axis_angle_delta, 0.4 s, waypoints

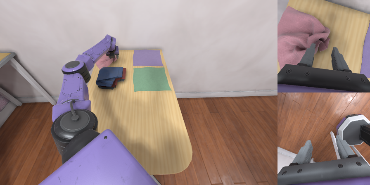R 431 -332 911, 0 1 -100, -100 1 0, 66. L 542 776 859, 34 44 -83, 79 -62 -1, 46. Base. Head 45 50. Camera 104 55 1382, 45 45 -77, 71 -71 0

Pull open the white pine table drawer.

right position: 0.0 0.0 0.0
left position: 1.0 1.1 -3.5; rotation: -0.01 -0.81 0.58 0.9
base: 0.0 0.0 0.0
head: -0.1 0.0
